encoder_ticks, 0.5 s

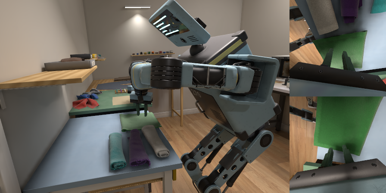R joints 129 60 -95 126 -86 82 -49, 428 -234 845, 2 11 -99, 90 42 6, 30. L joints 133 14 -99 105 99 -69 -26, 432 -46 845, -2 -21 -98, 90 -43 7, 30. Torso joints 310. Base. Camera 571 801 1162, -18 -95 -25, -98 20 -5
3517,2728,965,3483,1068,2983,1487,30,3561,2202,917,3242,3169,1267,1750,30,310,0,0,2048

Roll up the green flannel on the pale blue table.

3516,2711,965,3401,1088,2973,1186,30,3543,2184,934,3155,3177,1214,1451,30,311,0,0,2048
